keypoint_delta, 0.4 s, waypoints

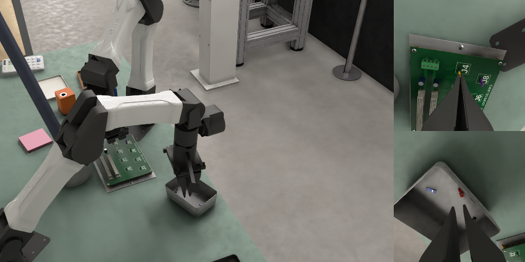R -25 880 833, -8 100 3, -95 -6 -31, 12. L -246 869 1045, 8 100 4, 90 -9 42, 1. Camera 916, 0 63 78, 100 0 0

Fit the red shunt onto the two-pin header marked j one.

R497520497496500498496499498 L500500500496500498504499502
